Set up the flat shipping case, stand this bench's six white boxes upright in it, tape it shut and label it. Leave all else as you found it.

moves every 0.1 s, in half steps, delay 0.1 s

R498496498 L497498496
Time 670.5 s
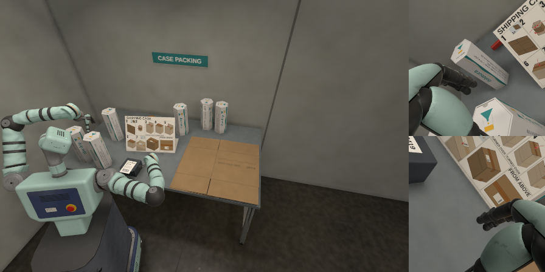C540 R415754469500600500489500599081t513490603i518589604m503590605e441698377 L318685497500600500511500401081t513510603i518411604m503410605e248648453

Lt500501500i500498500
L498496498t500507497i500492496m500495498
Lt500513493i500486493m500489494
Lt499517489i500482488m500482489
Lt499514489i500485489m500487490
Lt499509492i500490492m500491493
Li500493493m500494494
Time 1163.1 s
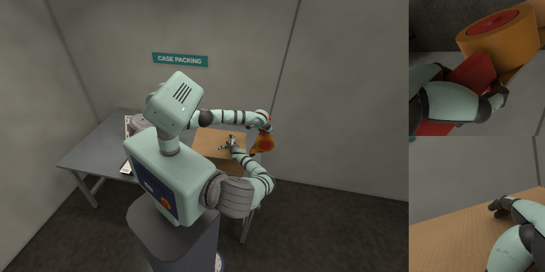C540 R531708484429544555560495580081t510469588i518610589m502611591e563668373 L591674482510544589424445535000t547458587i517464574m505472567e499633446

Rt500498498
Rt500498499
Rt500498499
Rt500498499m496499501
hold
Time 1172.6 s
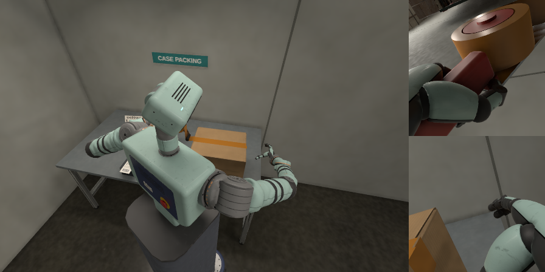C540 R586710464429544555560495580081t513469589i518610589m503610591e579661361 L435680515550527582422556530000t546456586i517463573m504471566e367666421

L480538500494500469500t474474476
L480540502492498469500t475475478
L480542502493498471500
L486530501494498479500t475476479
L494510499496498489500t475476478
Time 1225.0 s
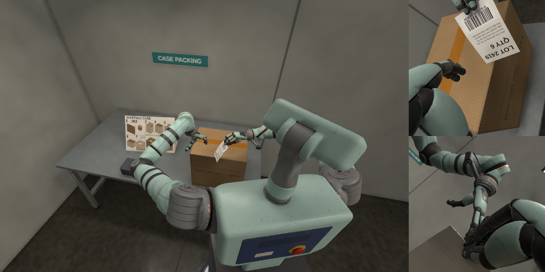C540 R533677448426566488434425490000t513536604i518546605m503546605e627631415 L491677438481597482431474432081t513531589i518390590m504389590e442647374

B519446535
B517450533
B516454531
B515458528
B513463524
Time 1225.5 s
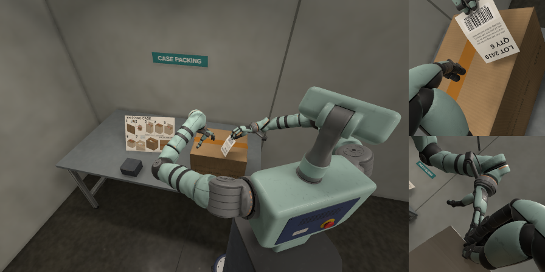C540 R543677459428566479436425481000t513536604i518546605m503546605e640631439 L503677445483597480440474424081t513531589i518390590m504389590e461647374

B511468521
B509472518
B508477515
B506483512
B504488508
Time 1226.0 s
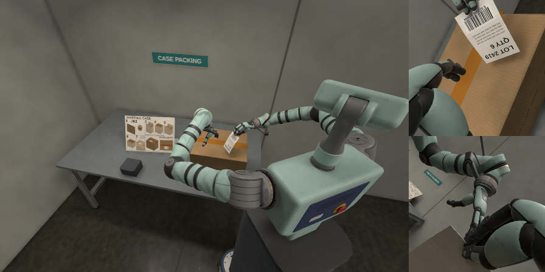C540 R548677466430566474438425477000t513536604i518546605m503546605e646631451 L508677449485597479445474421081t513531589i518390590m504389590e471647375

B502493504
hold
hold
R474496493500516500500 L469508510500516500500
R452496493500532500500 L444518527500532500500
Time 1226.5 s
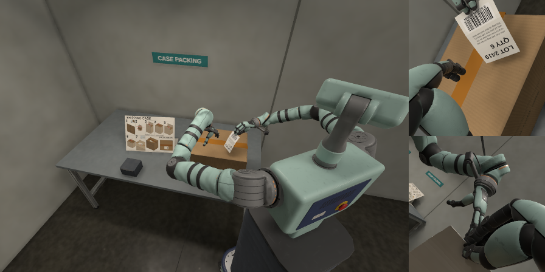C540 R545677466429566477437425480000t513536604i518546605m503546605e647631453 L506678450484597480442474423081t513531589i518390590m504389590e473647376

R446498494500536500500 L437520534500536500500
R446498494500538500500 L438520536500536500500
R446498494500538500500 L435520534500538502500
R445498490502538500500 L435520532502538502500
R445496488502538500500 L436520530502536502500
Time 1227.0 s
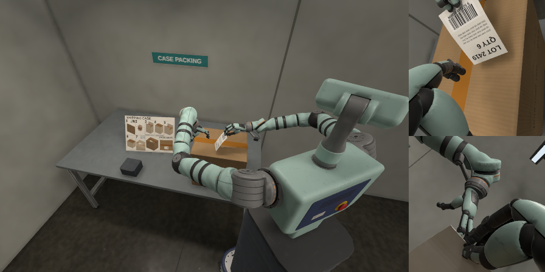C540 R529677466426567502433426503000t513536604i518546605m503546605e646646450 L487685460479597486418475448081t513531589i518390590m504389590e480646385

R450496491500536500500 L440518527502534502500
R473496497500524502500 L464508515502522502500
hold
L502496498501500504500
hold
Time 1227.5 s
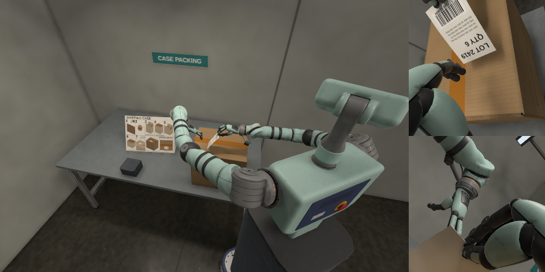C540 R523677466427567515435426514000t513536604i518546605m503546605e641664442 L479688464477597490411475462081t513531589i518390590m504389590e486641392

R504502497502502500500 L507500497
R511532494506508499500 L531516492
R521560490510512498500 L553528488
R526556489508510499500 L541520488
R529538491 L519508492500500500500
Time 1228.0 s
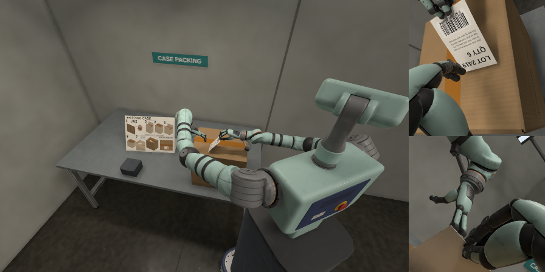C540 R526687465429567523435426514000t513536604i518546605m503546605e644675433 L486692463476597490411474462081t513531589i518390590m504389590e485647389

R527532493 L507504497
R523534494 L502508500
R517536495 L502514500
R517536495 L504516501
R517534495 L507518505
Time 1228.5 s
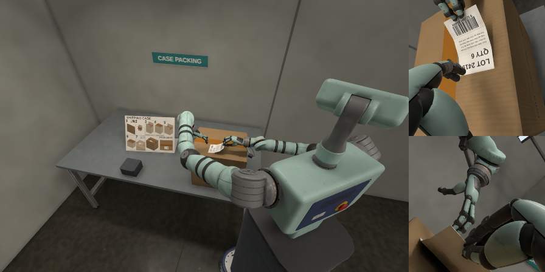C540 R532697463429567523435426514000t513536604i518546605m503546605e648679429 L487696463476597490411474462081t513531589i518390590m504389590e486649390

R515532495 L511516506
R511518496 L509508504
R506504497 L506500501
hold
hold
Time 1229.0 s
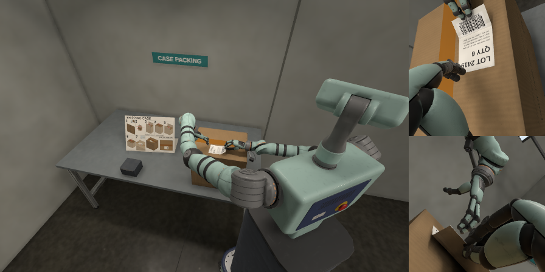C540 R534702463429567523435426514000t513536604i518546605m503545605e649680428 L489699465476597490411474462081t513531589i518390590m504389590e488649391

L533504490
L560514485
L544520488
L517522493
L504522497
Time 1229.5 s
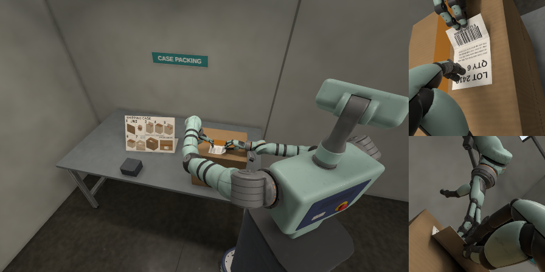C540 R534702463429567523435426514000t513536604i518546605m503545605e649680428 L497703463476597490411474462081t513531589i518390590m504389590e488655388

L500522498
L502512498
L501506496m499500501
Lm499500502
Rt502506498m500497498
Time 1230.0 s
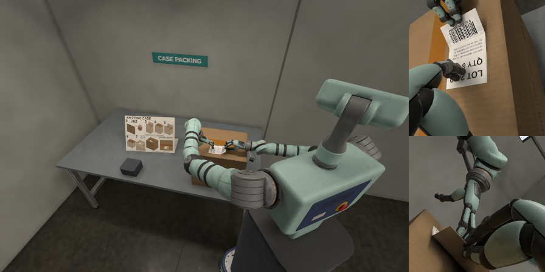C540 R534702463429567524435426514000t513536604i518545605m503545605e649680428 L497706463478597491411476462081t513531589i518390590m504389589e489656388

hold
L502510498
Rt501505498i500496498m500498499 L502516498497500505500m499500502
Rt500502500i500499500m500499500 L504516497
R500498500t500499500i500501500m500501500
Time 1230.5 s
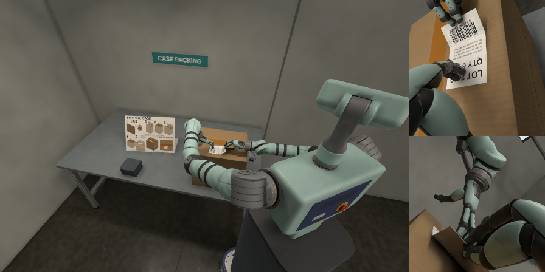C540 R534702463429567524435426514000t512536604i518545605m503545605e649680428 L497706463479597492411478461081t513531589i518390590m504389589e489656388

Ri500502500m500502500 Lm499500503
Rt501498500i500502500m500502500 L502514500
Rt501497500i500503500m500503500 Lm499500503
Rt501493500i500506500m500506500 Lm499500504
Rt501490500i500506500
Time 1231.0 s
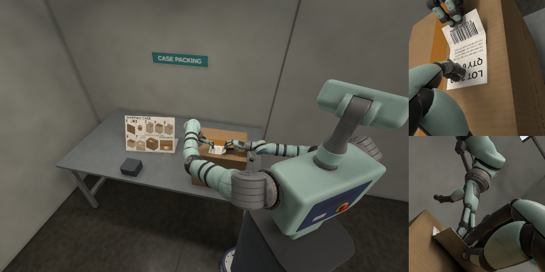C540 R534702463429567524435426514004t512532604i518549605m503549605e649680428 L497706463480598493410478461081t513531589i518390590m504390590e489656388

Rt501490500m500504500
R502498502t501491500
hold
Lm498499503
Rt500499500
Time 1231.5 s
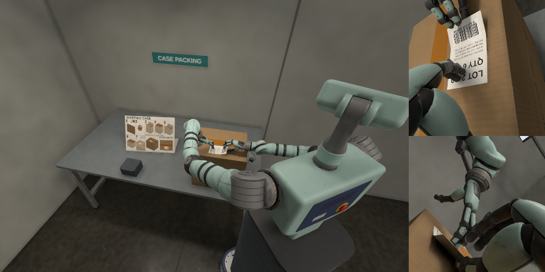C540 R534702463429567524435426514020t513521604i518554605m503553605e649680428 L497706463480598493410479461081t513531589i518390590m504389591e489656388

hold
R507498503t500502500
R518500501t500504500 Lm498500502
R532500496
R544498494
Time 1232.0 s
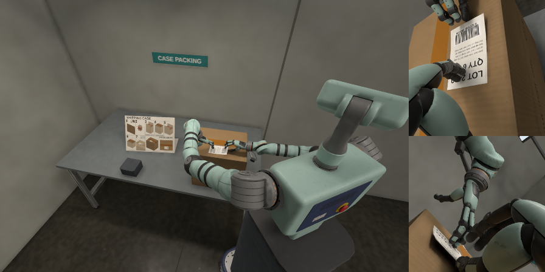C540 R537702462429567524435426514017t513524604i518554605m503553605e652680427 L497706463480598493410479461081t513531589i518390590m504389591e489656388

R550492493
R559482491499500496500
R565472488498498488500 Lm498499501
R557472489496498478500
R544476494493500471500t500497500i500504500m500504500
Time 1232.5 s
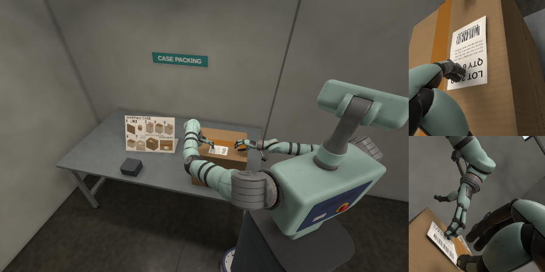C540 R553697459436573523428432515016t513525604i518554605m503553605e668675428 L497706463480598493410479461081t513531589i518390590m503390591e489656388

R535482493490504469500t500491500i500509500m500510500
R529486493488506470500t500486500i500514500m500515500
R521492492486510470500t500482501i500517500m500516501
R516500489485514472500t500481500i500518500m500518500
R512502488483516475500t500482500i500518500m500519500
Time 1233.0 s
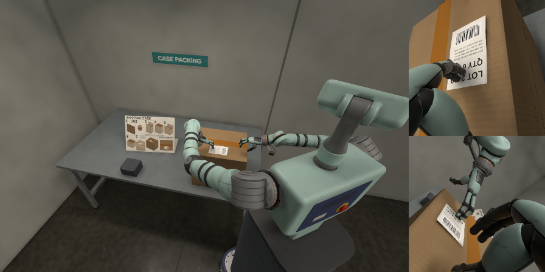C540 R561696455460590517414457528053t513507605i518573606m503572606e671666434 L497706463480598493410479461081t513531589i518390590m503390590e489656388

R512504490483518475500t500482498i500518498m500519499
R512506490485518474500t500483495i500517494m501519496 Lm498498502
R510506488485518476500t500483493i499514493m501514494
R508506488483518477500t500482490i500516490m500517490
R510506490483520475500t499483488i500516489m500515489
